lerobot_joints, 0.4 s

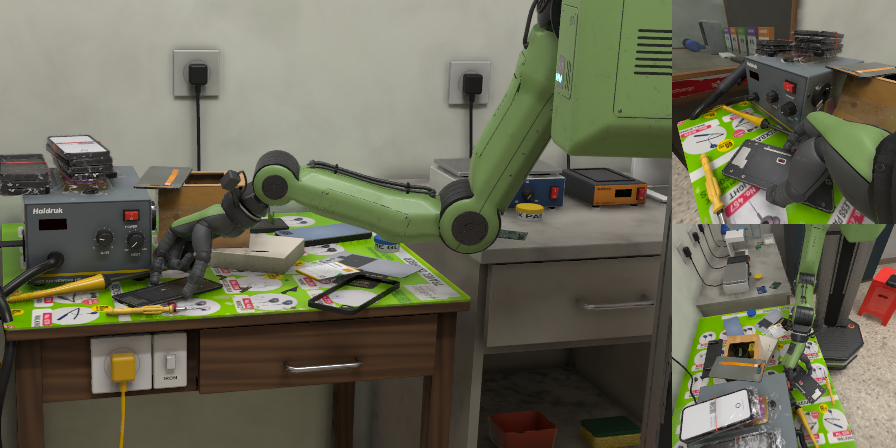R joints 18 9 88 -61 56, 633 -227 17, 35 35 -87, 71 -70 0, 40, tips 15 9 125, 15 85 125, 6 43 74, -10 40 66. Torso joints 598. Camera 461 1363 527, -4 -97 -25, -100 3 3
{"j1.pos": 17.9, "j2.pos": 9.3, "j3.pos": 87.7, "j4.pos": -60.5, "j5.pos": 55.6, "grip.pos": 41, "thumb_x.pos": 15.3, "thumb_y.pos": 9.3, "thumb_z.pos": 124.6, "index_x.pos": 15.5, "index_y.pos": 84.5, "index_z.pos": 125.3, "middle_x.pos": 6.1, "middle_y.pos": 43.4, "middle_z.pos": 74.2, "ring_x.pos": -9.9, "ring_y.pos": 40.5, "ring_z.pos": 65.9, "t1.pos": 597.6}

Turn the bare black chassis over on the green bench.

{"j1.pos": 17.9, "j2.pos": 9.3, "j3.pos": 87.5, "j4.pos": -60.4, "j5.pos": 55.7, "grip.pos": 20, "thumb_x.pos": 15.7, "thumb_y.pos": 24.1, "thumb_z.pos": 123.7, "index_x.pos": 16.1, "index_y.pos": 68.9, "index_z.pos": 124.4, "middle_x.pos": 6.1, "middle_y.pos": 43.4, "middle_z.pos": 71.2, "ring_x.pos": -9.9, "ring_y.pos": 40.5, "ring_z.pos": 62.9, "t1.pos": 597.5}
